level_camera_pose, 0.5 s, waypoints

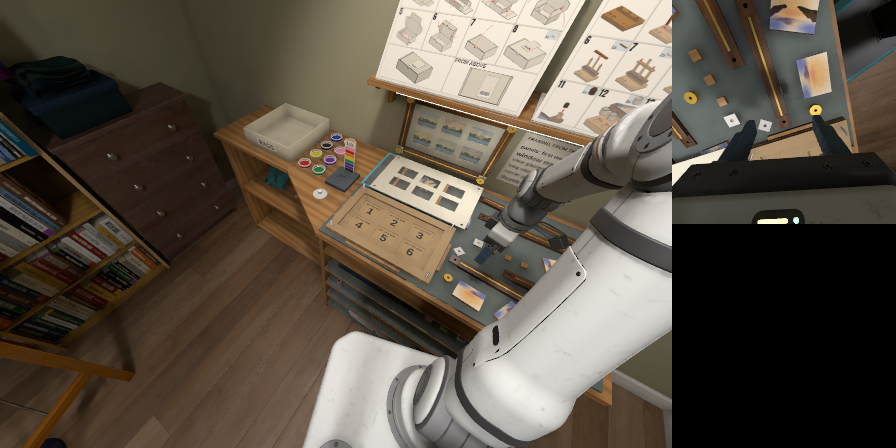R 411 565 355, -1 100 0, -77 -1 -64, 72. Base. Camera 1526, 0 78 62, 100 0 0
R603641339499600500423499436072 B500500500

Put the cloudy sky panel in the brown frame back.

R597662320500600500436500423072
